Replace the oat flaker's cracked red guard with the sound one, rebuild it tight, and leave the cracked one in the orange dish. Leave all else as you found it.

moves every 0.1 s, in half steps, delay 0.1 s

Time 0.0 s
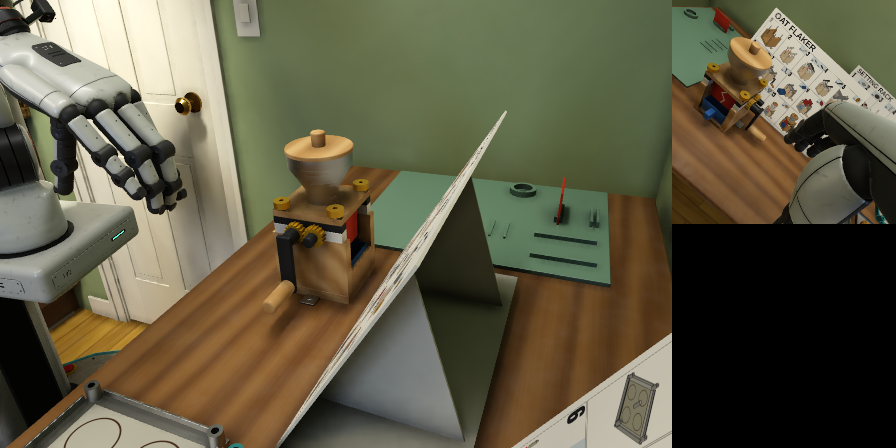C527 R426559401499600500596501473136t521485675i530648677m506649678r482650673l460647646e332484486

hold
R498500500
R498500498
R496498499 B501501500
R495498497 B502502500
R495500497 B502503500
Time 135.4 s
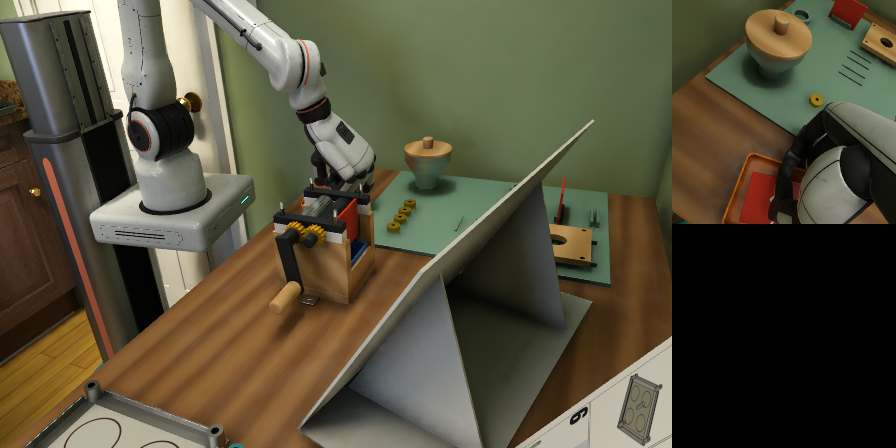C527 R494608496473591532589536474000t525556654i527578658m509564589r485561579l469560572e404489527

Rt500492500i499508499m500498506r500498505l501498504
Rt499487501i498512499m500498510
Rm500498510r501496506l501498507
Ri499506500m499500509r500498508
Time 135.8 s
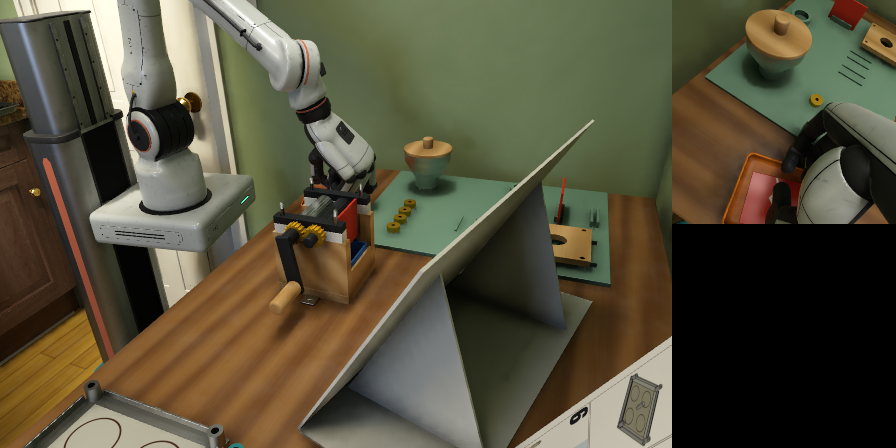C527 R494608496473591532589536474008t524546654i525588657m509562597r486559584l469558576e403489527

Rt500498500i499505500m499500506
Rr500501505l500500502
Rm500500502r500500503l501500502
Rl501500502
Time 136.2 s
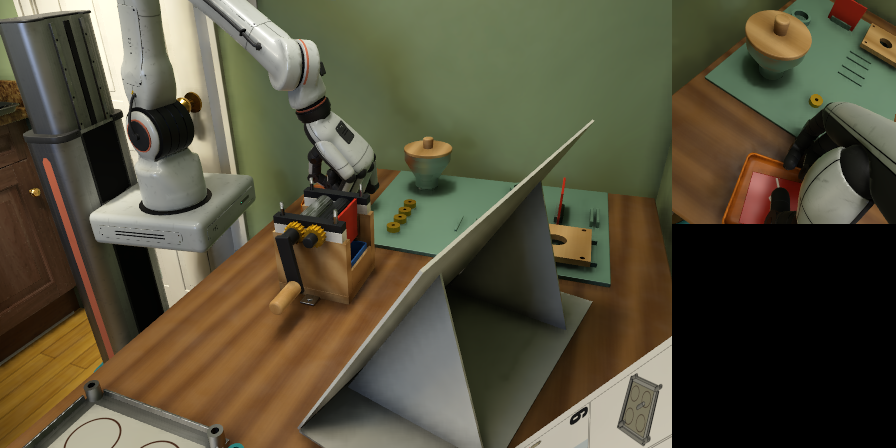C527 R494608496473591532589536473014t524542655i525592656m509561604r486557592l469557581e403489528

Ri499502501r500500502l501500502
R498500500l500499502
R498498500
Ri499501501
R500496500
R500494500l501500500
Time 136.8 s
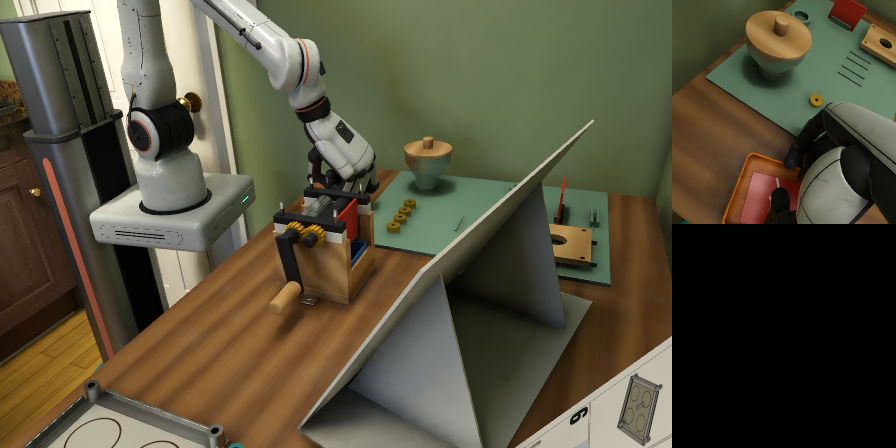C527 R494607496473591532589536474014t524542655i524593656m509561605r486557594l469555584e403489528

R500492500i500499500
R498490500
R498488500i500498500
R500484500496500499500
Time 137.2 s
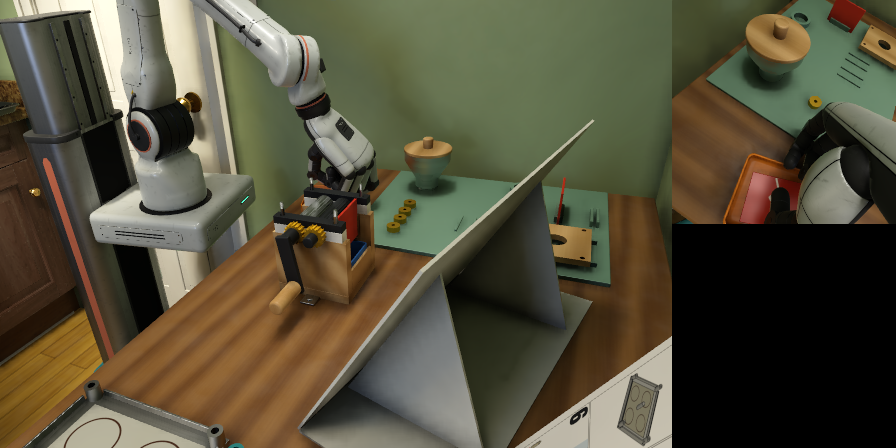C527 R494606496473591532589536473014t524542655i524593657m509561605r486557594l470556584e403489528

R500480500493502497500
R496472503490504497500
R496462503485504496500
R497450505481504493500
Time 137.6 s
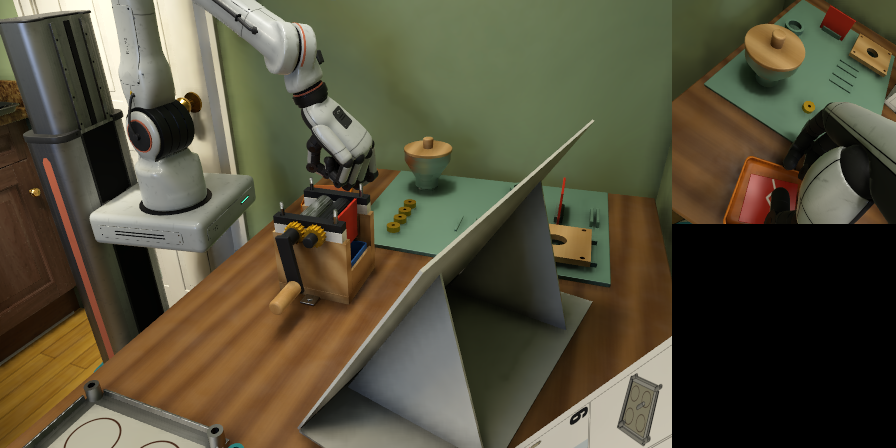C527 R494601496475593527589533469014t524542655i524592657m509561605r486557594l470556584e398489531

R497446505479504493500
R497450505481504493500
R499456504483504494500
R498466502488502498500
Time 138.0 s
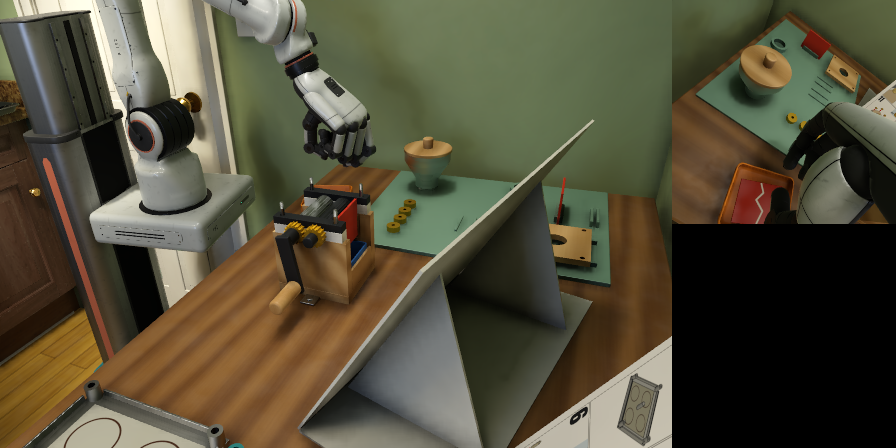C527 R494590496482597513590522462014t524542655i524592657m509561605r486557594l470556584e386490537

R500478502492502499500
R500490500496502499500
hold
hold
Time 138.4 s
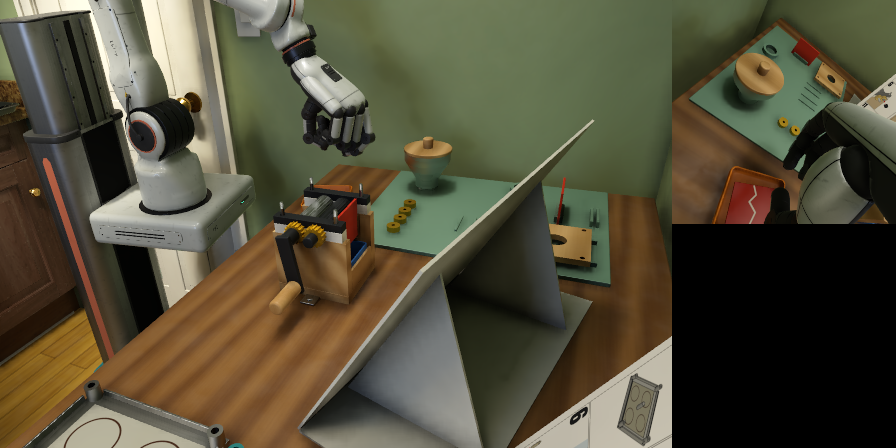C527 R494586496484598508589518459014t524542655i524592657m509561605r486557594l470556584e381491538

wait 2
Rt500499502i500502503m500500502
Rt501490511i499513513m499501513
Rt500470521i502533521m498520549
Rt501454519i507547516m497552566
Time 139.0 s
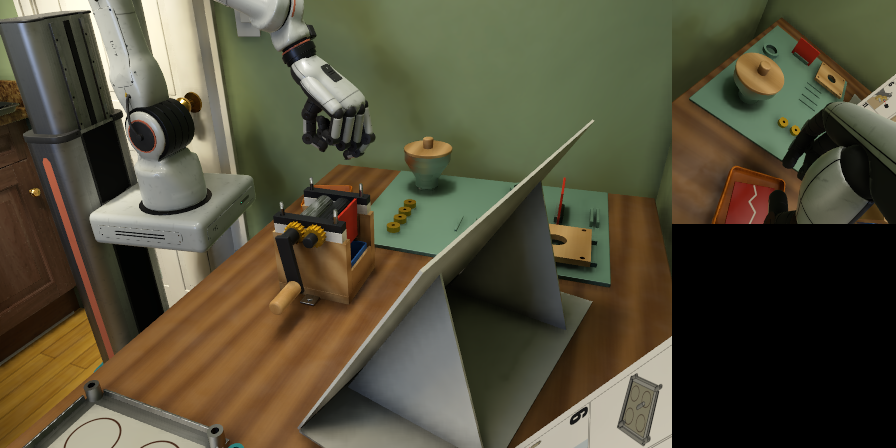C527 R494586496483598508589518459024t524536662i523601667m508561613r486557594l470556584e381491538

Rt498457510i507536507m499581555
Rt497473500i507518500m502568524
Rt497488498i504508498m503535503
Rt499495498m502513499
